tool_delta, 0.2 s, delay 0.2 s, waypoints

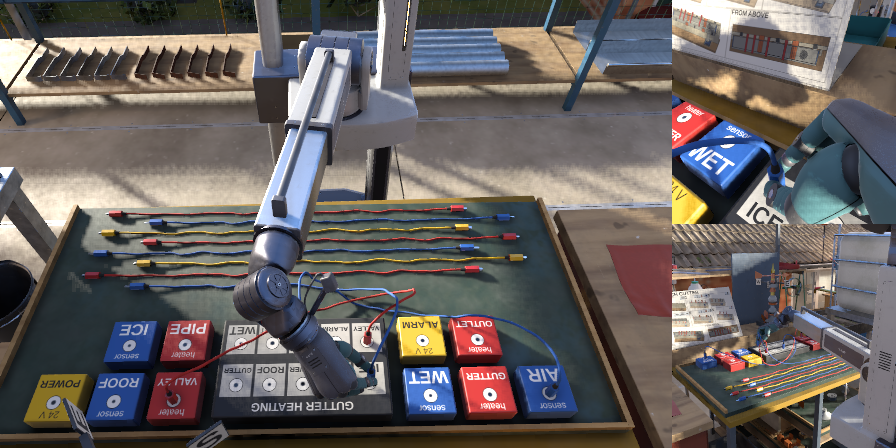R 50 758 312, 60 77 21, 28 5 -96, 0, tips 16 38 121, 17 61 122, 7 32 70, -8 29 63, -17 31 56. Base. Camera 849, 0 77 64, 100 0 0

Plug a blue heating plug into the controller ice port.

R495501506500500500500t501517493i502482495m500500501r500500499l501500500 B500500500
